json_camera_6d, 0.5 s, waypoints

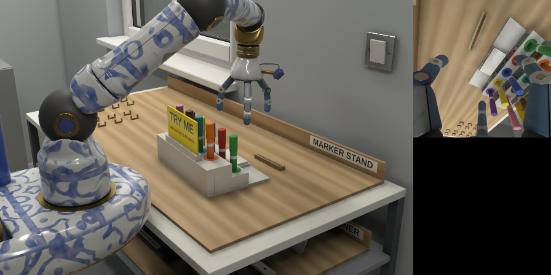R 102 -72 1418, -3 94 35, -86 16 -48, 133, tips 0 -74 146, 65 37 147, -64 37 146. Base. Camera 612, -2 -93 -37
{"arm": {"position": [0.102, -0.072, 1.418], "rotation": [0.505, 0.318, -0.802, -0.862, 0.156, -0.482], "gripper": 0.133, "thumb": [0.000, -0.074, 0.146], "index": [0.065, 0.037, 0.147], "middle": [-0.064, 0.037, 0.146]}, "base": [0.000, 0.000, 0.000]}

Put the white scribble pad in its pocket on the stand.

{"arm": {"position": [0.103, -0.082, 1.414], "rotation": [0.506, 0.316, -0.802, -0.862, 0.154, -0.483], "gripper": 0.133, "thumb": [0.000, -0.075, 0.146], "index": [0.065, 0.037, 0.147], "middle": [-0.064, 0.038, 0.146]}, "base": [0.000, 0.000, 0.000]}
